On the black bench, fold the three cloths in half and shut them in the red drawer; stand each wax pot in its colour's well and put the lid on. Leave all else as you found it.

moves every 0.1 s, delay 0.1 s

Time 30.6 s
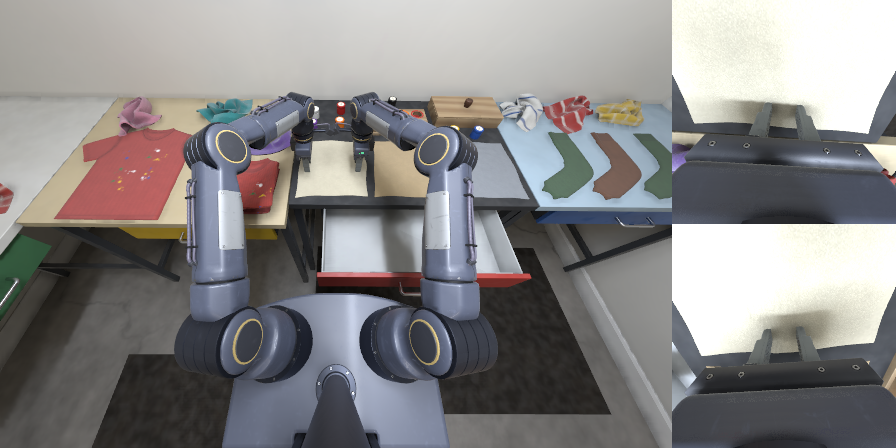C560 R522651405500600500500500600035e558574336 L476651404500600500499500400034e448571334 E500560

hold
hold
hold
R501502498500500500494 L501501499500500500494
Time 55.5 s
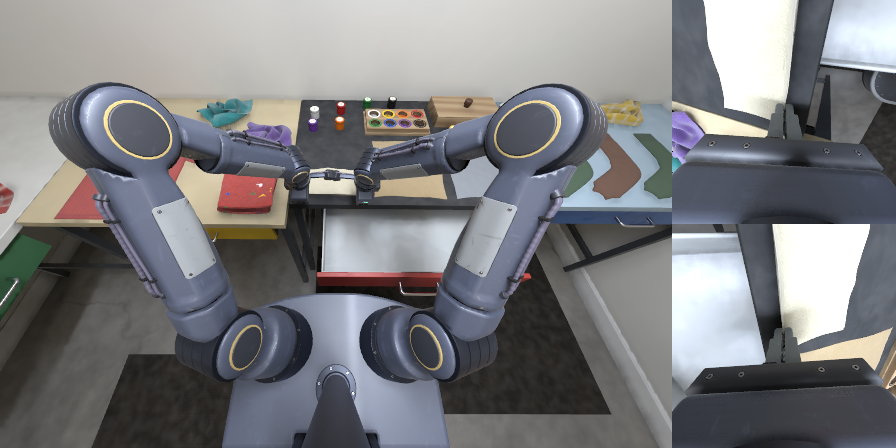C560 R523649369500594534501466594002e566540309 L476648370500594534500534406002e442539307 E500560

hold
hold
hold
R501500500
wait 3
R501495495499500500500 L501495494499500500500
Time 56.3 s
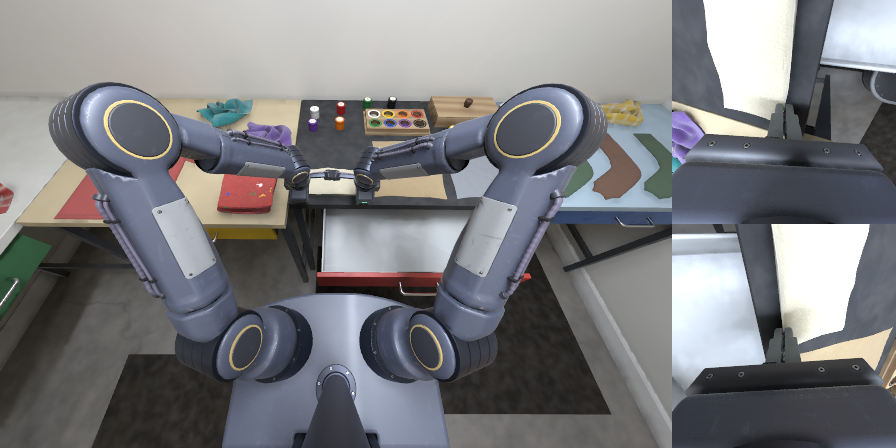C560 R523648370500594534501466594002e566540309 L476649370500594534500534406002e442539307 E500560

R501489489497500500500 L501489489497500500500
R501484485496500500500 L501484485496500500500
R501483483495500500500 L501482483495500500500
R501482482495500500500 L501482482495500500500
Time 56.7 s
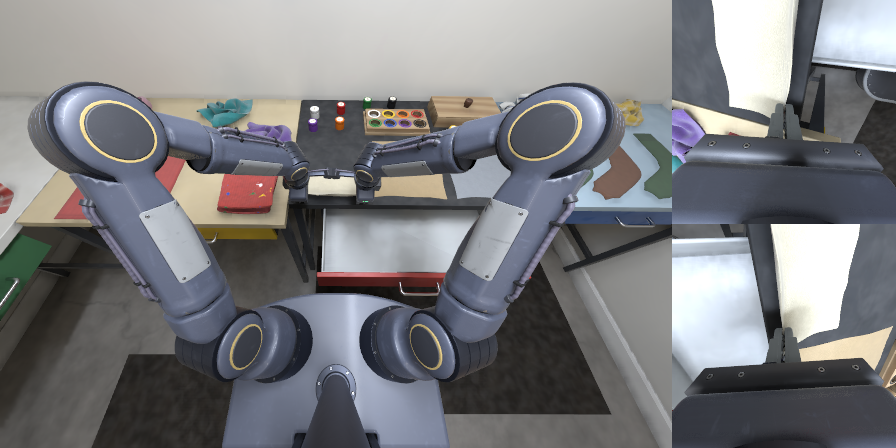C560 R522644366500595531500469595002e568538306 L476644366500595531500531405002e440537303 E500560

R502481481495500500500 L501482482495500500500
R504481481494500500500 L503481482494500501500
R505482482493500500500 L505481482493500501500
R507482483493500500500 L508482482493500500500
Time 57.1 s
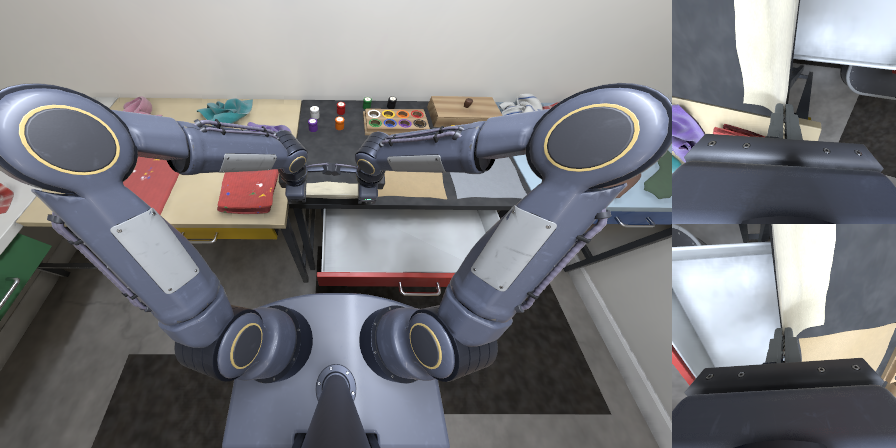C560 R523635358500597523500477597002e572535299 L476635359500597523500523403002e436534297 E500560

R509483484494500500500 L509483483494500500500
R510484485494500500500 L510484485494500500500
R512488488494500500500 L511488488495500500500
R517495494496500500500 L517495494496500500500
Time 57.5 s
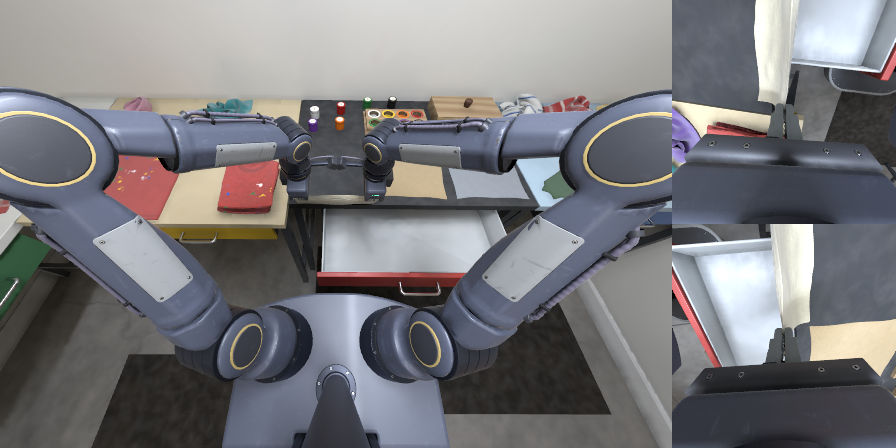C560 R526628351500599514500486599002e576533293 L479627352500599513500513401002e435532293 E500560

R524500498497500500500 L524499498497500501500
R530502500497500500500 L530502500498500501500
R534502500 L533502501498500500500
R534502500499500500500 L533502501498500500500
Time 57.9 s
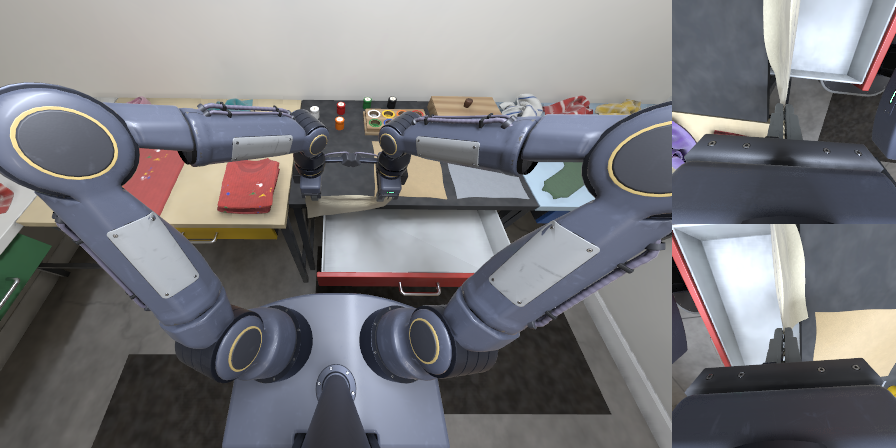C560 R535626350500600508500492600002e580532290 L489626350500600509500509400002e440533297 E500560

R532502501498500500500 L532502501
R528503501 L528503501499500500500
R524504501 L523504501
R515510502 L514510502
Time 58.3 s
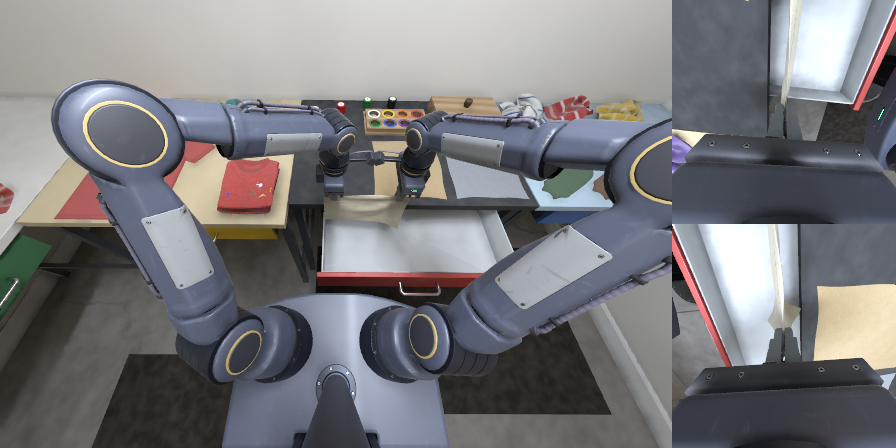C560 R548627351500600506500494600002e583532286 L502627351499600506499506400002e448536304 E500560

R507517503 L507516503
R503523504 L503522504
R503526504 L502526504
R503529503 L502530504
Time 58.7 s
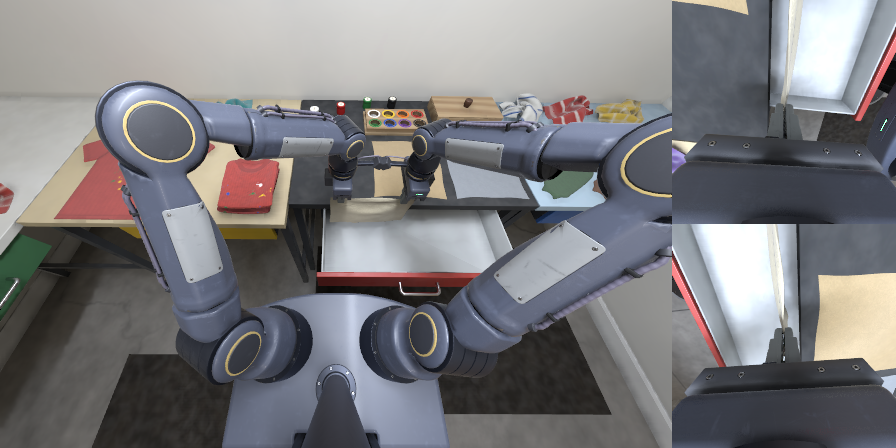C560 R553635353500600506500494600002e584535291 L506635353500600506500506400002e453540310 E500560

R503529503 L503530503
R503528503 L502528503500500500500
R502528501 L502527501
R501524495 L501524496
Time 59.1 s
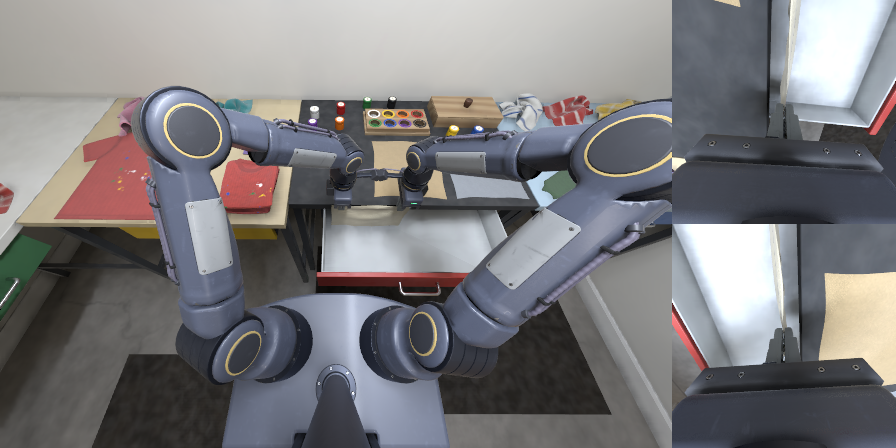C560 R553647354500600506500494600002e584539299 L506647354500600506500506400002e457544315 E500560

R501520489500500500500 L501520489
R501519483 L501519483
R501519481 L501518480
R501518480 L501518479
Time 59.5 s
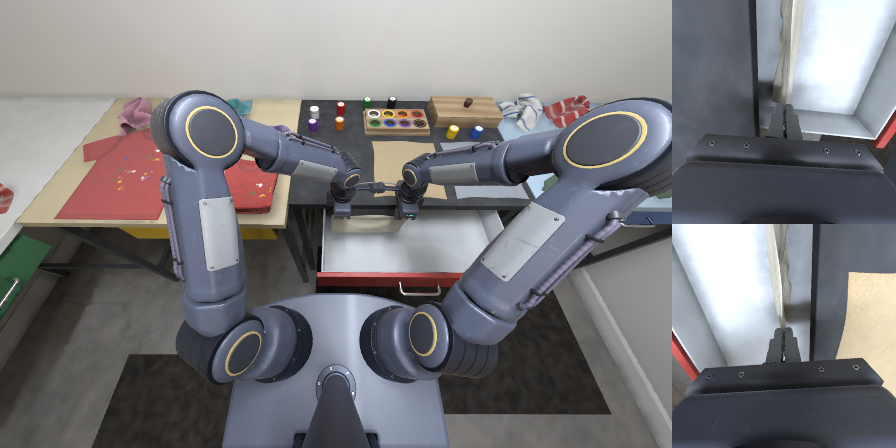C560 R553656349500600505500495600002e584540302 L506656349500600506500506400002e459545316 E500560

R501517480 L500518480
R501517480 L501517481
R501517481 L501517482499500500500
R501516482499500500500 L501516482
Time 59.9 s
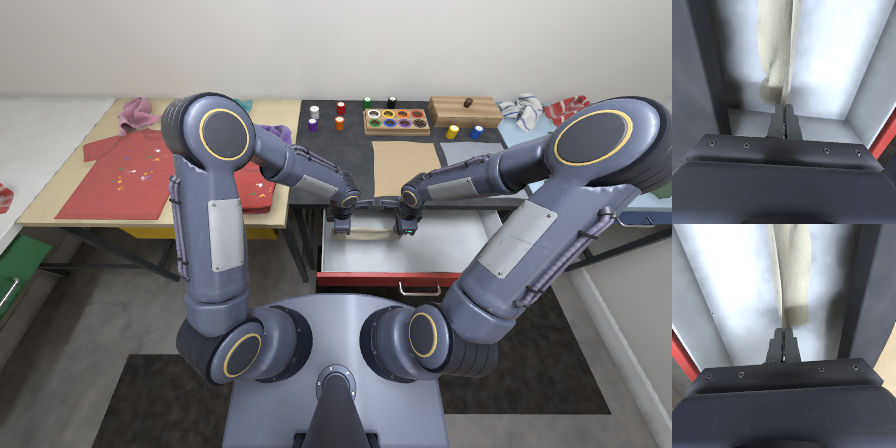C560 R553663341500600505500495600002e583541303 L506663342500600506500506400002e462546316 E500560

R501515482 L501515482499500500500
R501515482499500500500 L500514482
R501514483 L500514483499500500500
R501513484499500500500 L501513484498500500500
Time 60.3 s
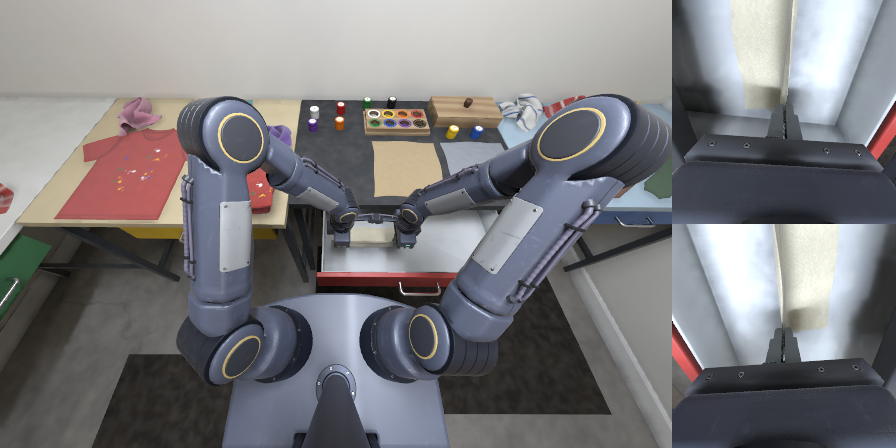C560 R553670333500600504500496600002e579542307 L506670333500600504500504400002e468547316 E500560

R501512485498500500500 L501512485
R501511486498500500500 L501511485499500500500
R501511486498500500500 L501511485498500500500
R501509487 L501509488
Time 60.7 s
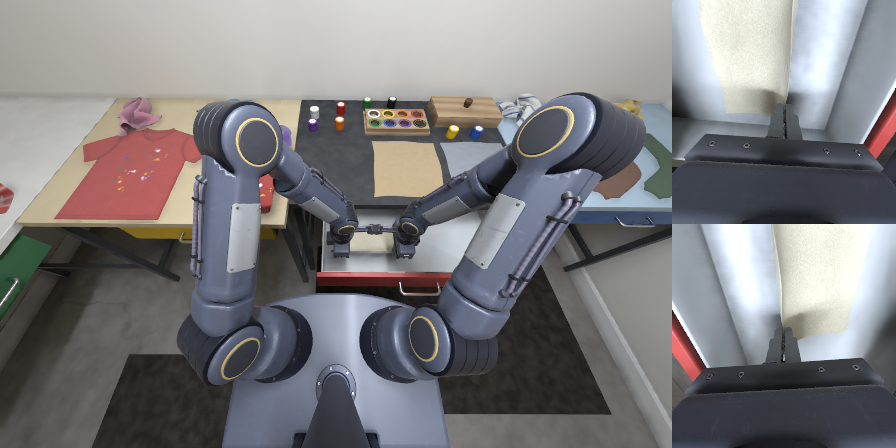C560 R553675327500600502500498600002e576543310 L506675328500600502500502400002e471548316 E500560

R501507490499500500500 L500507490
R501504494 L500504494499500500500
hold
hold
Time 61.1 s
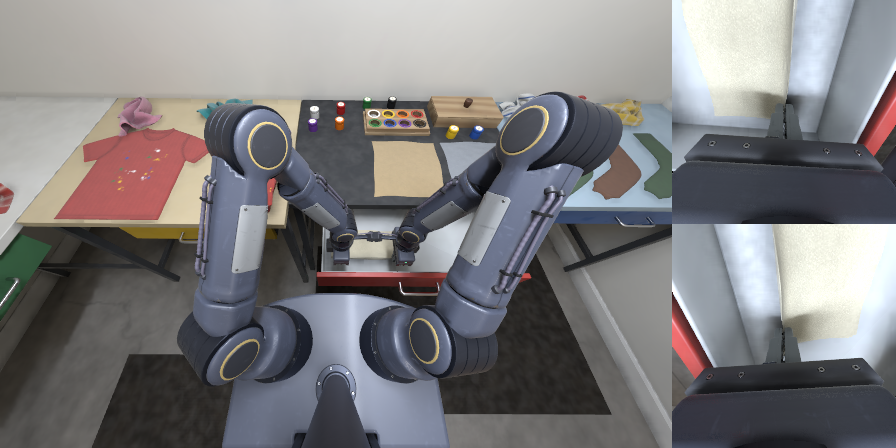C560 R553677323500600500500500600002e573544312 L506677324500600500499500400002e474549317 E500560

hold
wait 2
R502502500
hold
R501501500
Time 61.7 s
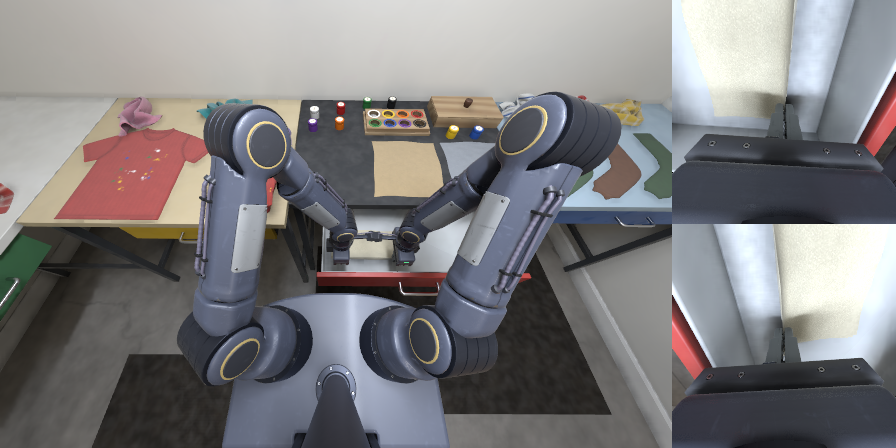C560 R553678323500600500500500600002e573544312 L506677324500600500499500400002e473549317 E500560

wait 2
R501501499500500501514 L501501499500500500515
R501502498500500501531 L501502498500500500531
R501502498500500500500 L501502497
R501501498500500500529 L501501497500500501529
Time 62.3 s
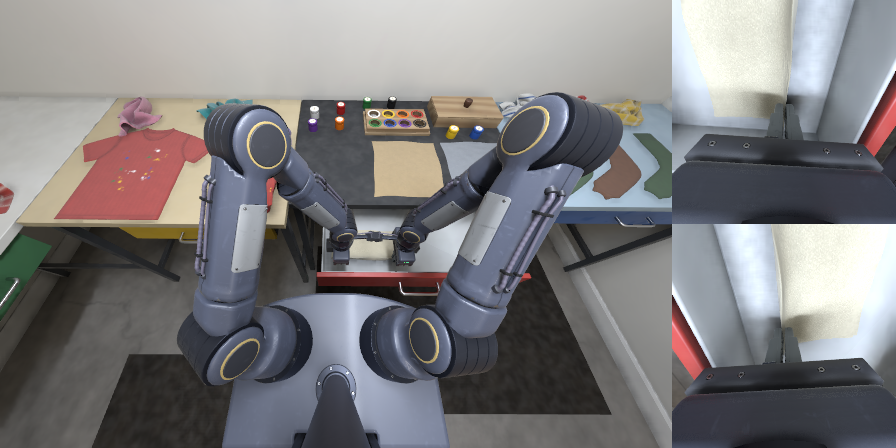C560 R553678323500600500501500600010e574544312 L506678323500600500500500400010e473549317 E500560

R501496498 L501496498
R501489498500500500507 L501489499500500500508
R501484498 L501484499
R501482498500500500507 L501482498500500500506
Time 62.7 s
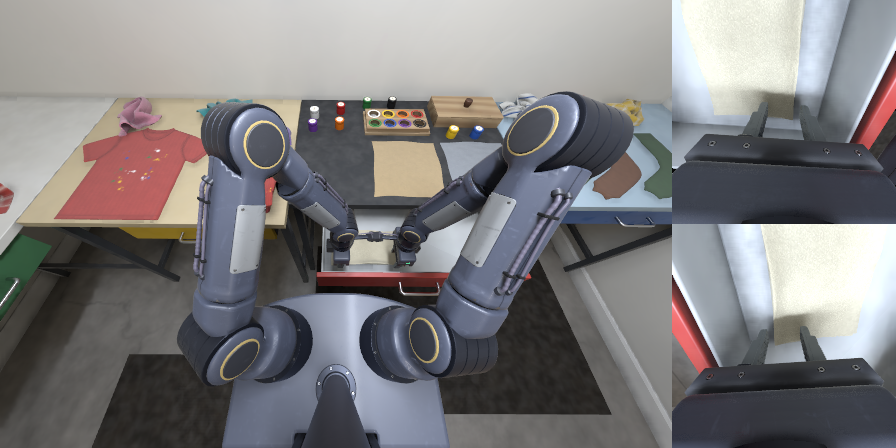C560 R553675323500600500501500600046e575543310 L506675323500600500500500400046e472548316 E500560

R501483499 L501483498
R501487499 L501486499
R501493499 L501493499
hold
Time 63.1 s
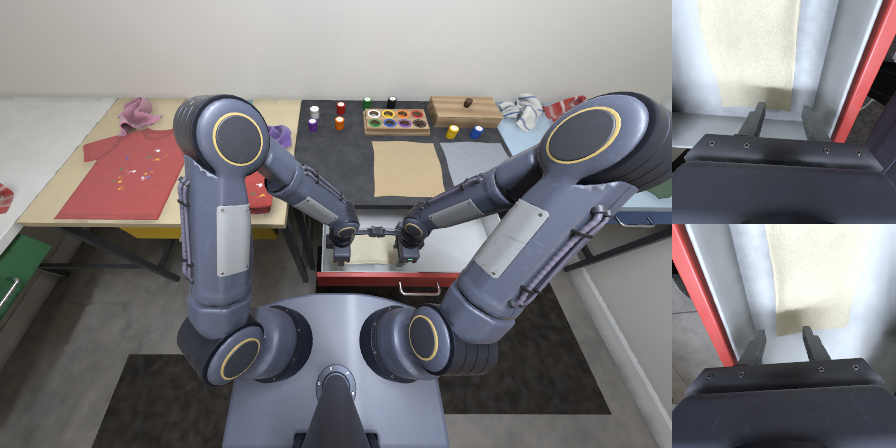C560 R553668322500600500501500600053e580539302 L506668322500600500500500400052e467544313 E500560

hold
hold
R500492505 L500491505
R498481511 L498481510
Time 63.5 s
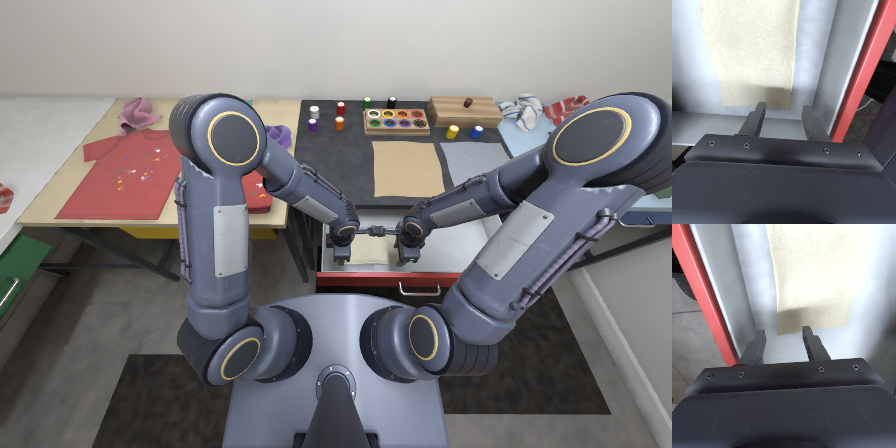C560 R553667322500600500501500600053e580538301 L506667322500600500500500400052e467543313 E500560

R497472515 L496472514
R496468517 L496468517
R496467519 L495467519
R495467520 L495467521
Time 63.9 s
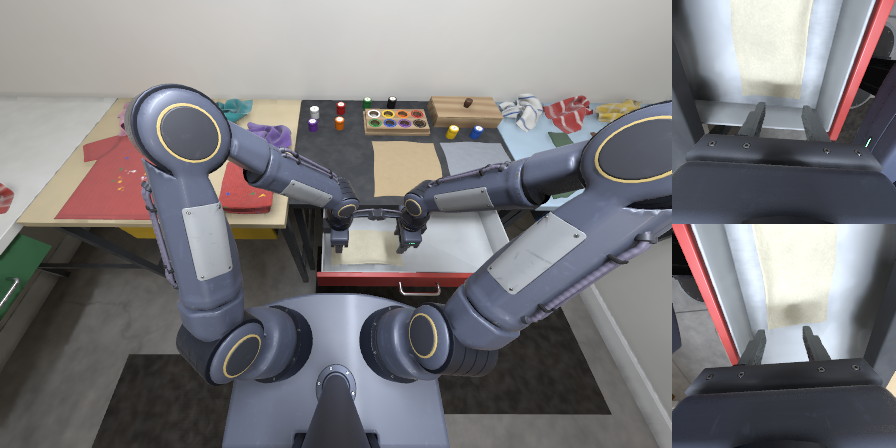C560 R551654329500600500501500600053e583535293 L504654330500600500500500400052e457540309 E500560

R494470521 L495470522
R494475523 L495475524
R493485528 L493485527
R492494532 L492494532
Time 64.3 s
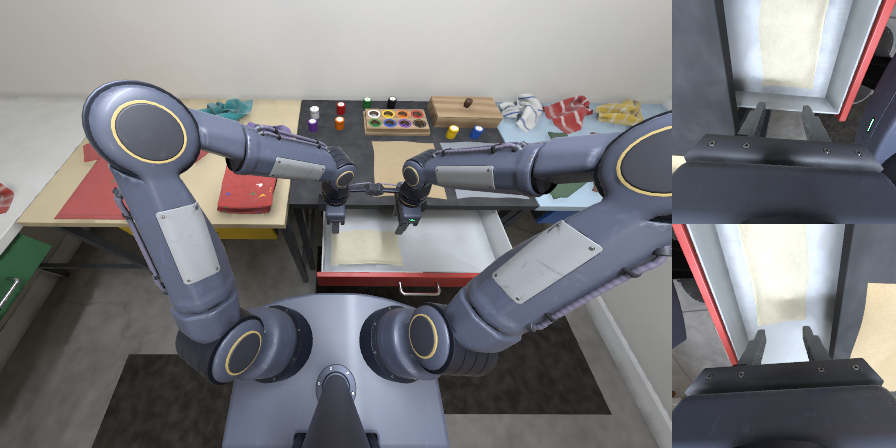C560 R548641340500600500501500600053e583533289 L501642340500600500500500400052e450537307 E500560

R491498536 L490498537
R490498539 L490498539
R489498542 L489497541
R489498543 L488497543
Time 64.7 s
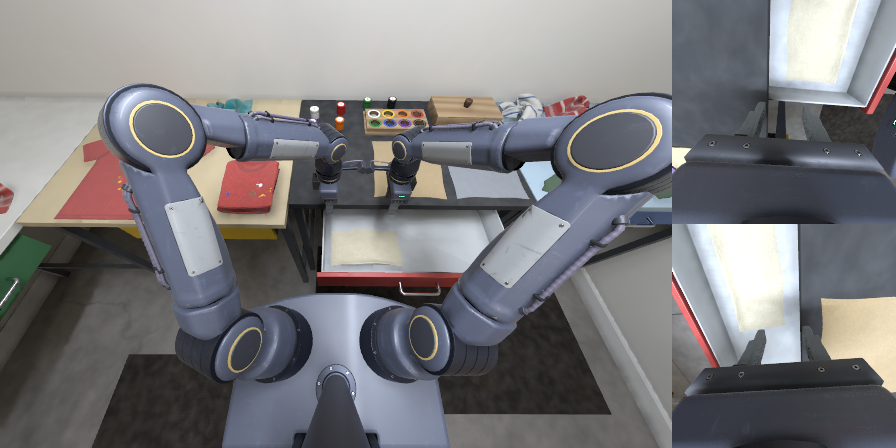C560 R543640356500600500501500600053e580537299 L496640356500600499500499400052e448541311 E500560

R489498544 L488498544
R489498544 L489498544
R488499544 L488498544
R488499543 L488498544
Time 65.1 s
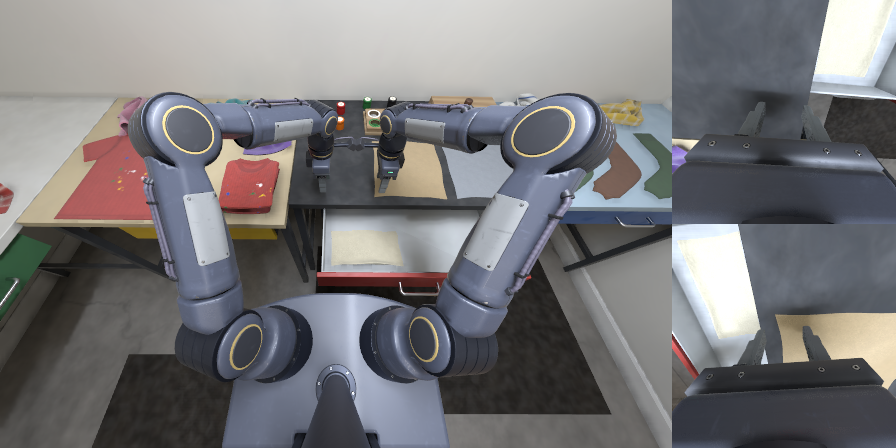C560 R538639376500600500501500600053e575545312 L491639376500600499499499400052e448548319 E500560

R489499541 L489499542
R491498538 L491499538
R491498535 L491498535
R492499532 L491499532
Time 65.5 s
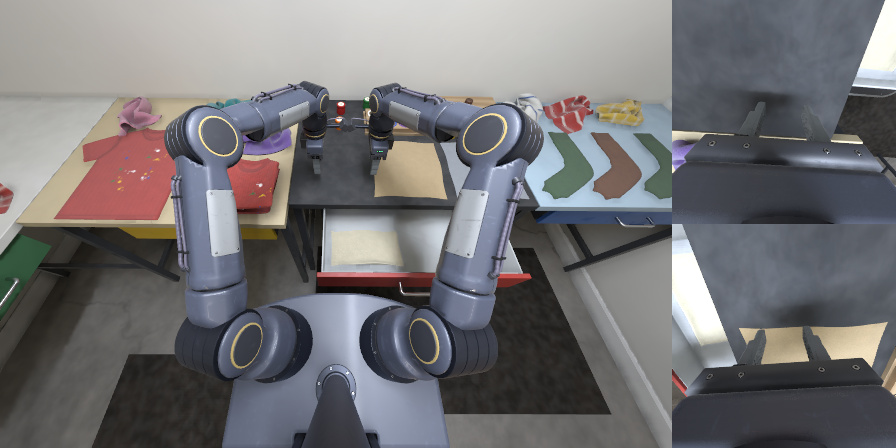C560 R533638394500600499501501600053e568556324 L486638394500600499500499400052e451558327 E500560

R493500527 L493499527
R495500521 L495499521
R498500511 L498499511
hold
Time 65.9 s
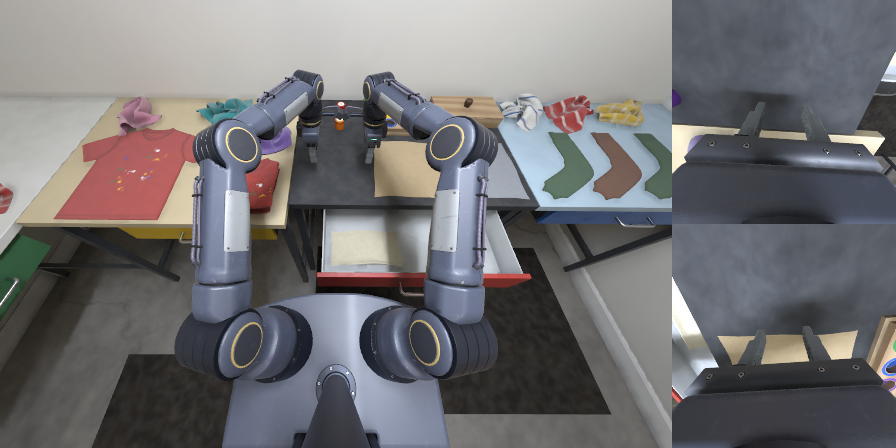C560 R530637405500600500501500600053e560566331 L482637405500600499500499400052e455568332 E500560

hold
hold
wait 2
R501500498
R501500497
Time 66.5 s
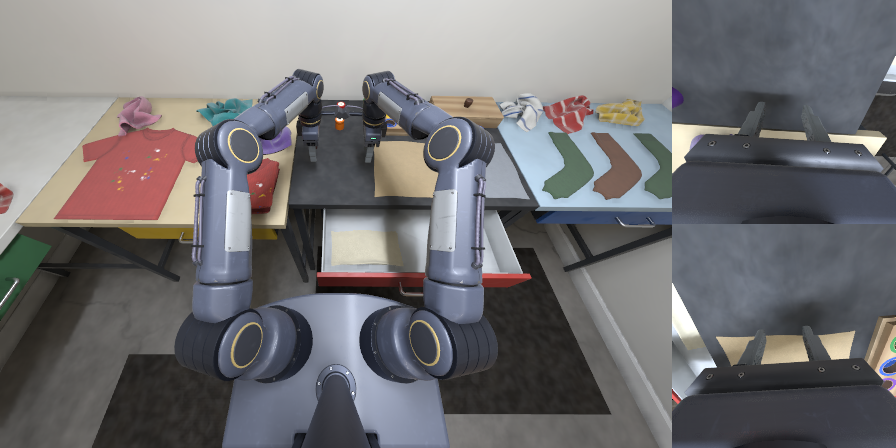C560 R530637405500600500501500600053e559567332 L482637405500600500500500400052e455568333 E500560

hold
hold
hold
B500497500
B499488500
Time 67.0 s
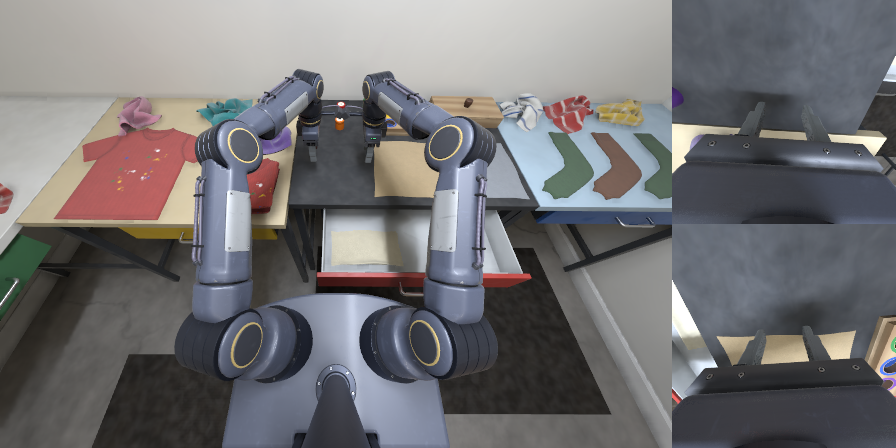C560 R530637405500600500501500600053e560566332 L482637405500600500500500400052e455568333 E500560

B497475500
B496461500
B495449500
B494444500
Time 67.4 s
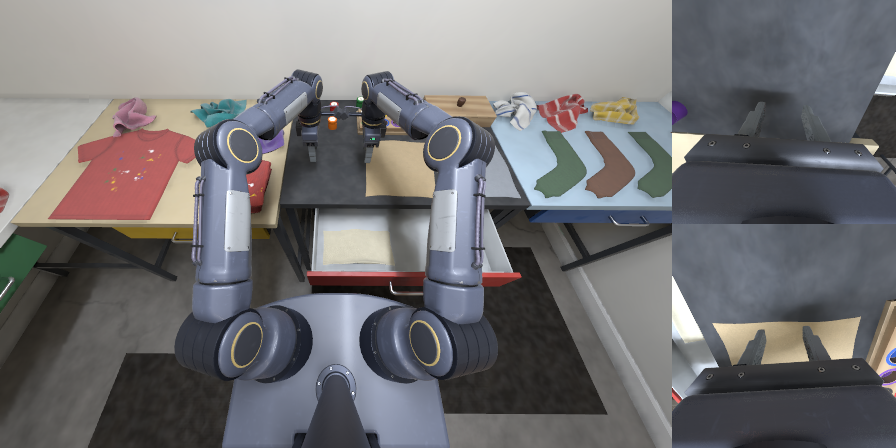C560 R527638405500600500501500600053e559567332 L480637405500600500500500400052e454569333 E500560

B494441500
B494440500
B494442500
B494442500
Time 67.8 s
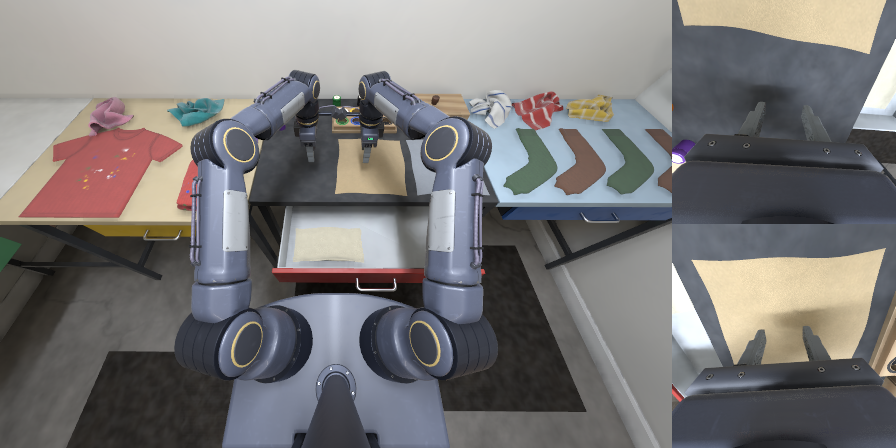C560 R526638405500600500501500600053e554567332 L479637405500600500500500400052e449569333 E500560

B494448500
B495456500
B496466500
B498476500
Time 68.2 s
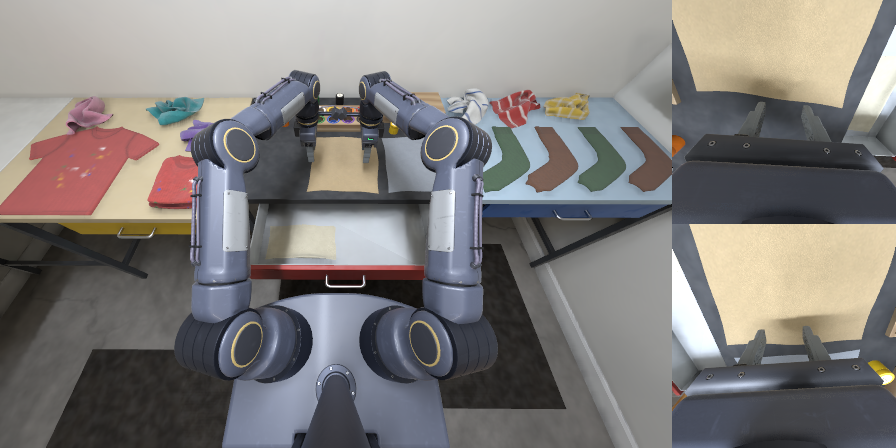C560 R526638405500600500501500600053e554567332 L479637405500600500500500400052e449569333 E500560

L499501499 B499489500
hold
hold
hold
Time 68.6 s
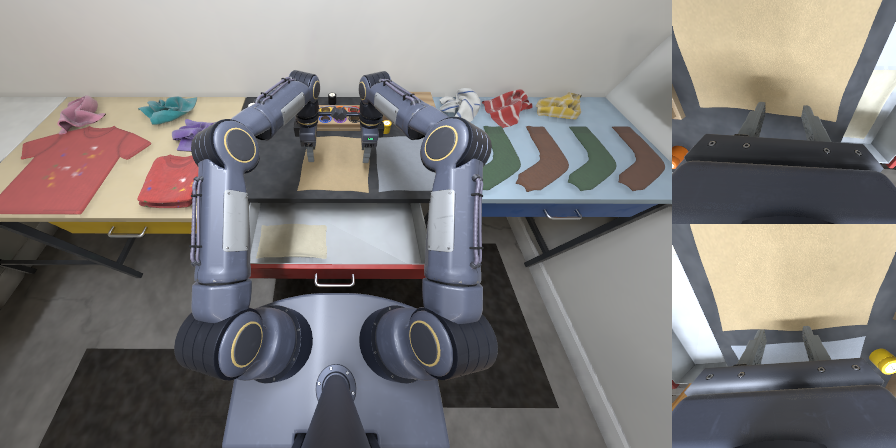C560 R526638405500600500501500600053e554567332 L479638405500600500500500400052e450569333 E500560

hold
hold
hold
hold
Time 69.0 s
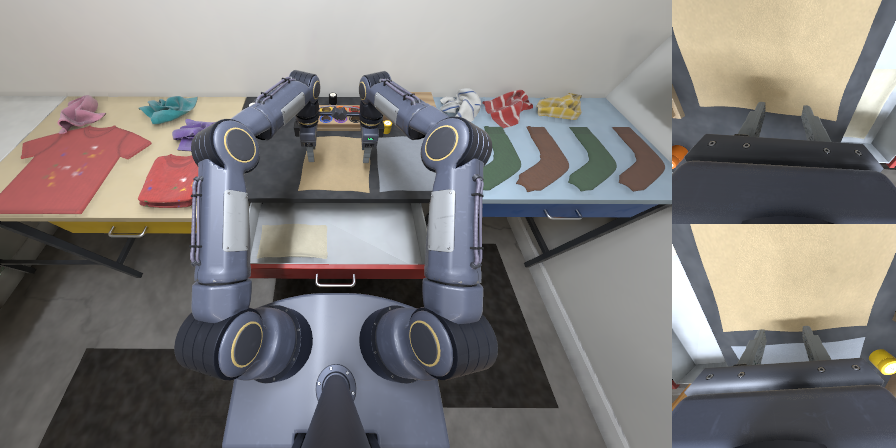C560 R526638405500600500501500600053e555567332 L479637405500600500500500400052e450569333 E500560

R499507502 L499507502
R499514505 L498514506
R499519508 L497520509
R498520509 L497521509
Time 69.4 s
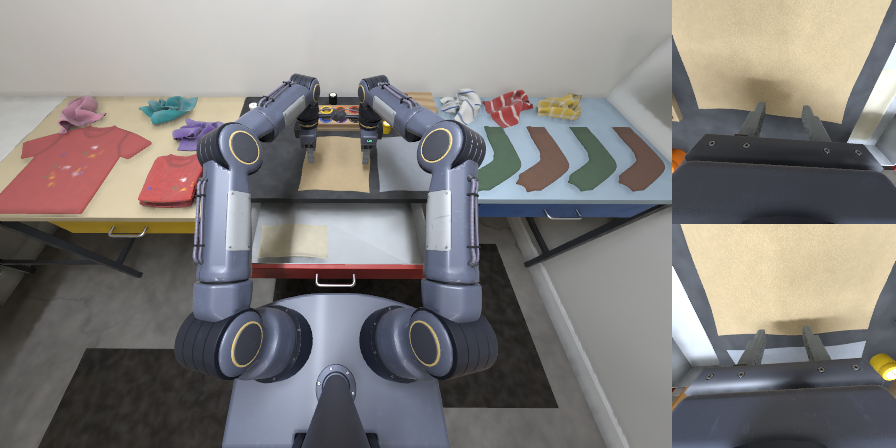C560 R526641407500600500500500600053e554569333 L479641407500600500500500400052e451571334 E500560

R498520507 L497520508
R499518506 L498518507
R499513503 L499512503
R499508500 L500508500
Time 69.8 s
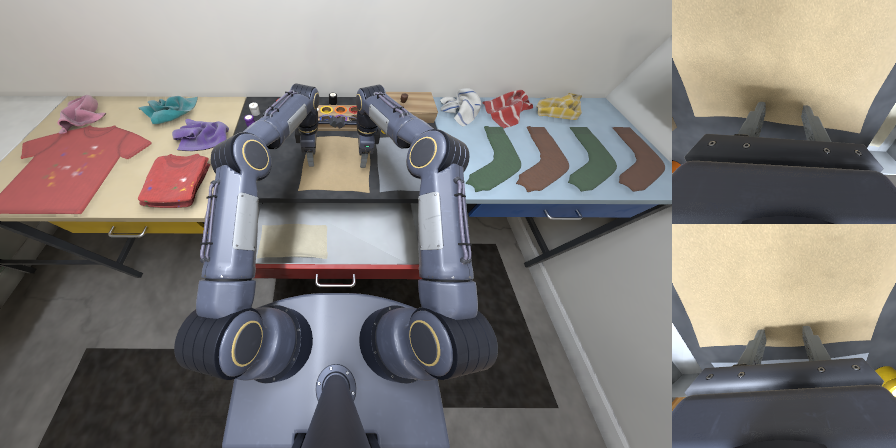C560 R525649410500600500501500600053e551577337 L478650411500600499500499400052e453579337 E500560

R500505499 L500505499
R500505499 L500505498
R500504499 L500504499
R500504498 L500503499
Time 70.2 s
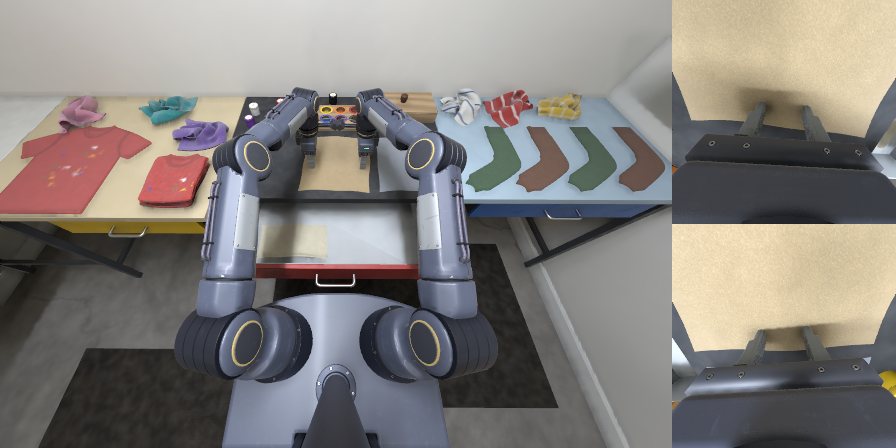C560 R525651410500600500501500600053e551578337 L478651411500600500500500400053e453580338 E500560

L500504498
hold
hold
R500504498500500500490 L499504499500500500490
R500504498500500500490 L499504499500500500490
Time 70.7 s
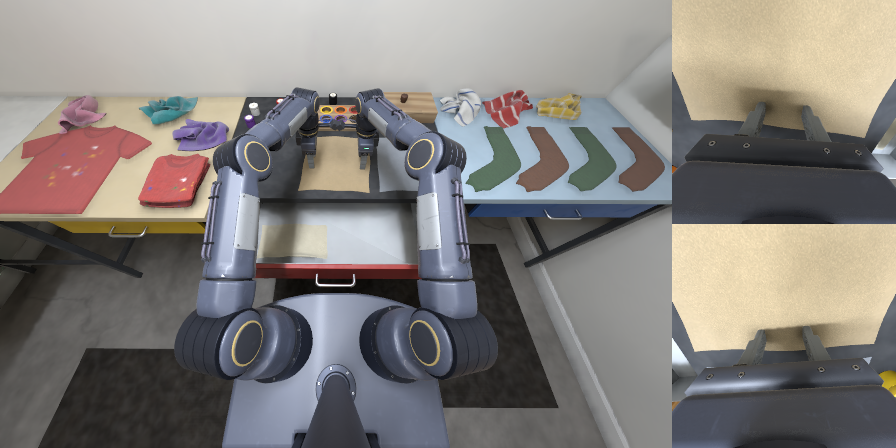C560 R525651410500600500501500600053e551578338 L478651411500600500500500400053e453580338 E500560

R500504498500500500490 L500504498500500500490
R500504499
R500504499500500500503
L499504499500500500503
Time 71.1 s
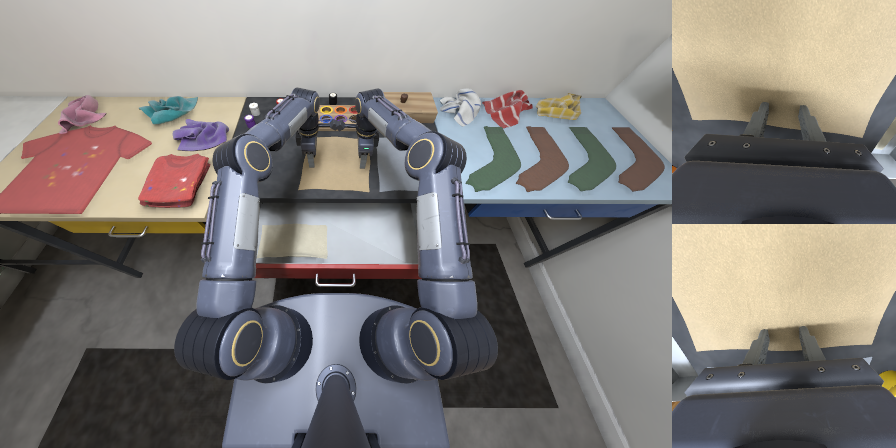C560 R525651410500600500501500600043e551578338 L478651411500600500500500400043e453580338 E500560

R500504499500500500494 L499504499500500500494
L500504499500500500490
L500504499500500500490
R500504499500500500490 L500504499500500500490
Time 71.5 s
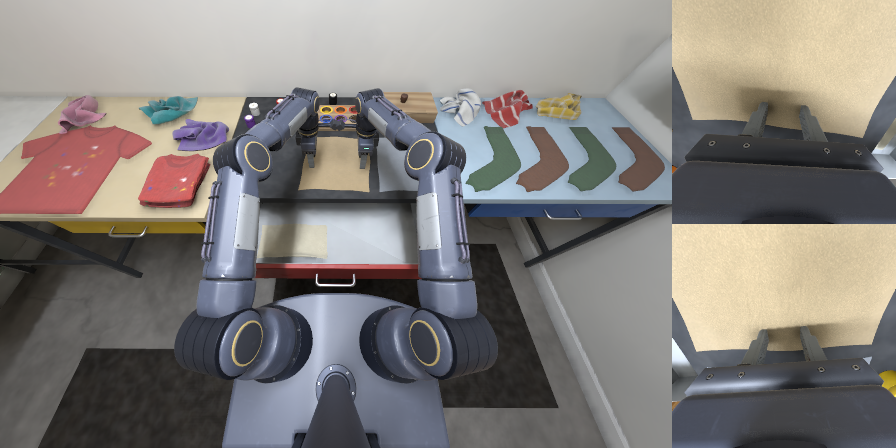C560 R525651410500600500501500600046e551578338 L478651412500600500500500400046e453581338 E500560

R500504499500500500495
R500504499500500500503 L499504499500500500503
R500504499500500500494 L499504499500500500494
L500504498500500500490
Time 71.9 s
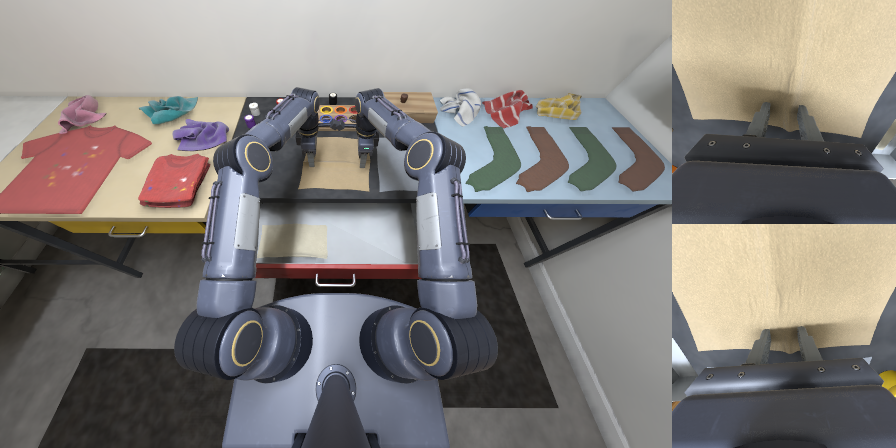C560 R525651411500600500501500600039e551579338 L478651412500600500500500400039e453581338 E500560

R500504498500500500490 L500504498500500500490
R500504498500500500490 L500504498500501500490
R500504499500500500490
R500504499500499500503 L499504499500500500503
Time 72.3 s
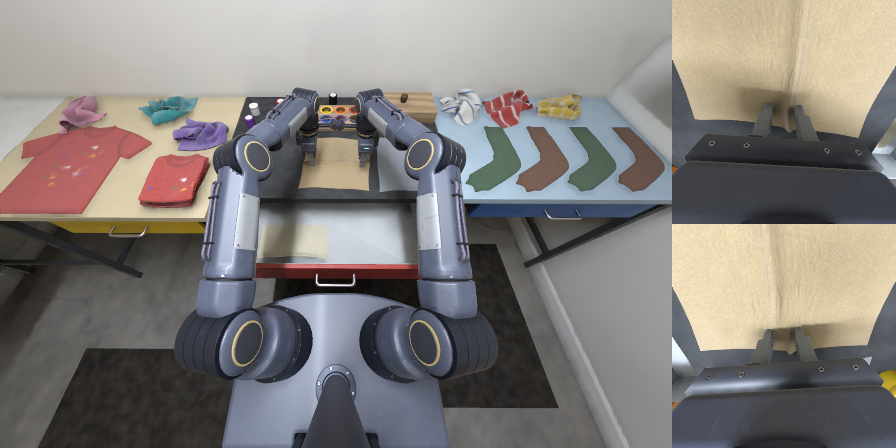C560 R525651410500600500501500600024e551578338 L478651411500600500499500400030e453580338 E500560

hold
hold
hold
hold
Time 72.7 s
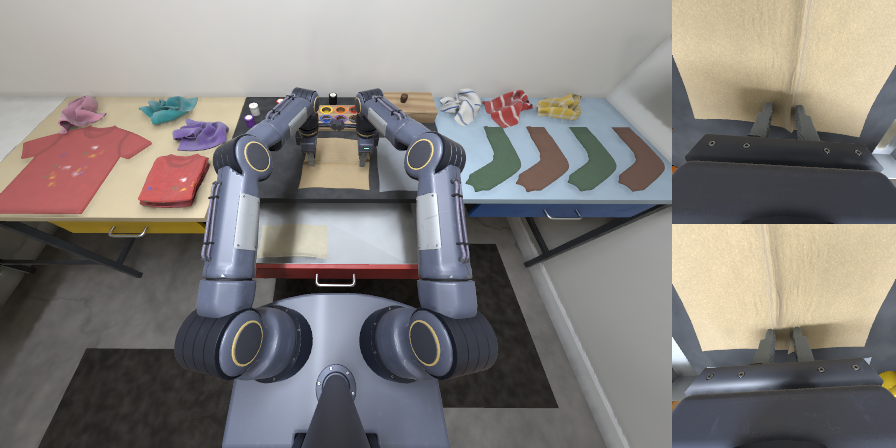C560 R525651411500600500500500600031e551578338 L478651412500600500500500400033e453581338 E500560

hold
R500504498500500500490 L500504498500500500490
R500504498500500500490 L500504498500500500490
R500504498500500500490 L499504498500500500490
R500504499500500500495
R500504499500500500503
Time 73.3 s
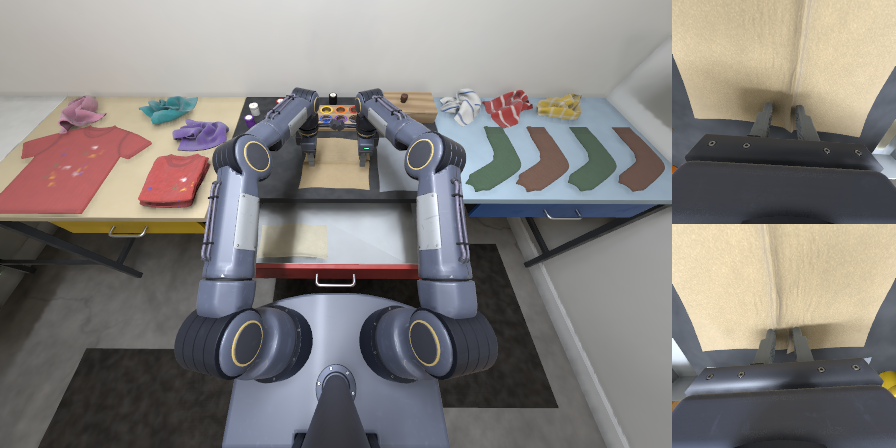C560 R525651410500600500500500600023e551578338 L478651411500600500500500400029e453580338 E500560

L500504499500500500503
R500504498500500500490 L500504499500500500495
R500504498500500500490
R500504498500500500490
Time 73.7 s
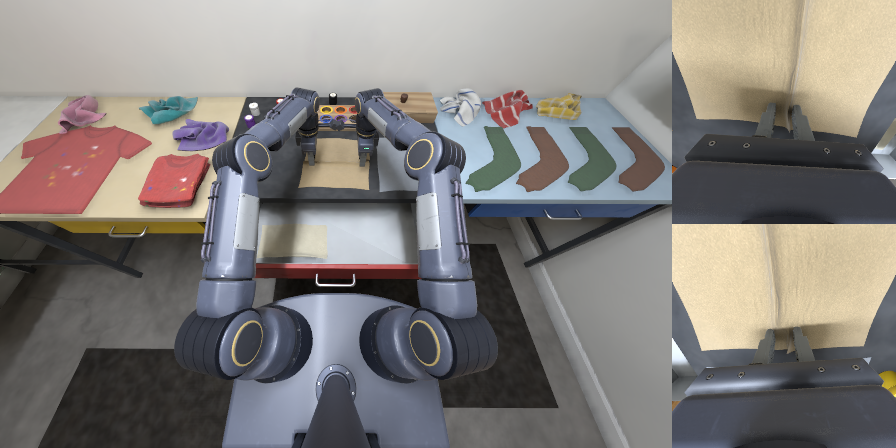C560 R525651411500600500500500600026e551578338 L478651411500600500500500400026e453580338 E500560

hold
R500504499500500500503
hold
hold
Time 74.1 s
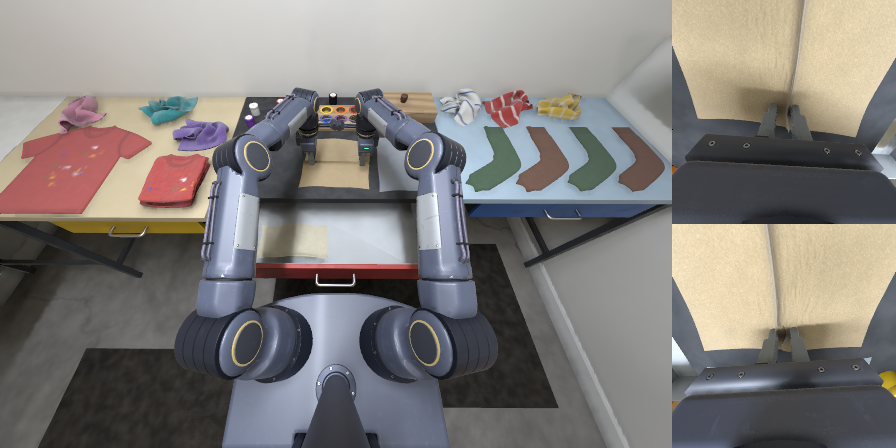C560 R525651410500600500500500600017e551578338 L478651411500600500500500400019e453580338 E500560

R500504499500500500495 L499504499500500500490
L499504499500500500490
L499504499500500500503
R500504499500500500492
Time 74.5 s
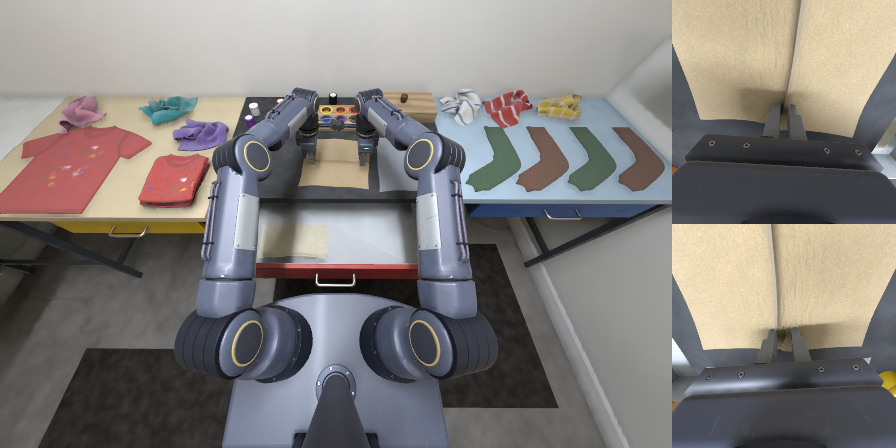C560 R525651411500600500500500600019e550578338 L478651411500600500500500400010e453580338 E500560

R500504499500500500493 L500504500500500500495
R501504499500500500494 L500504499500500500494
L500504499500500500494
L500504499500500500494
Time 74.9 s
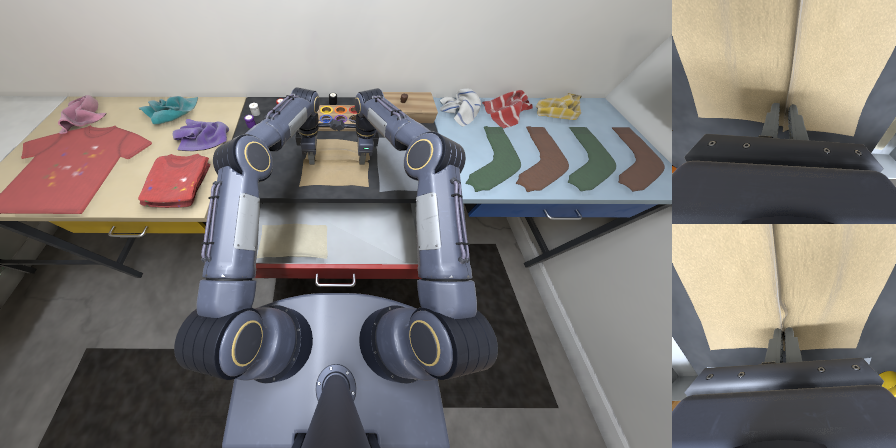C560 R525651411500600500500500600004e551579338 L478651411500600500500500400012e453580338 E500560

L499504500501500500495
hold
hold
hold
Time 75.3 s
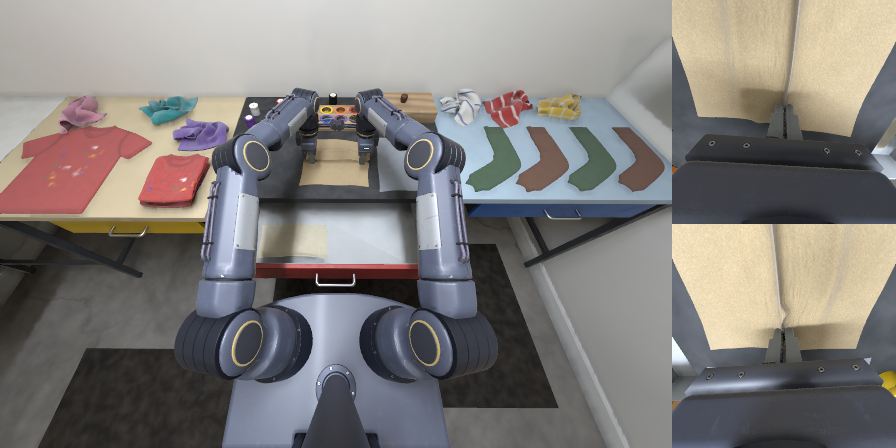C560 R525651411500600500500500600004e551579338 L478651411500600500500500400002e452580338 E500560

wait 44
R501500499 L499500500
R501496499 L499496499
R500491499 L500490498
R500486498 L500486497
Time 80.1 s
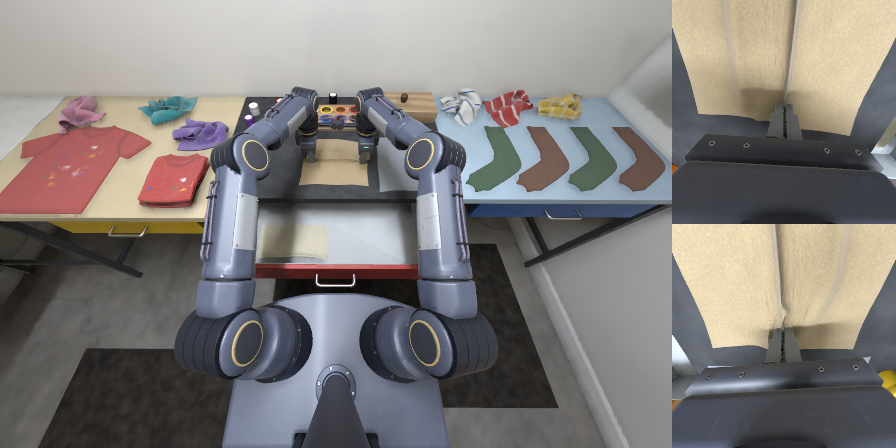C560 R525650410500600500500500600003e551578337 L478650411500600500500500400002e452579337 E500560

R500485498500500500495 L500485497
R500486499 L500486497
R500485499501500500500 L500485498
R500484498503500500500 L500484498502500500500
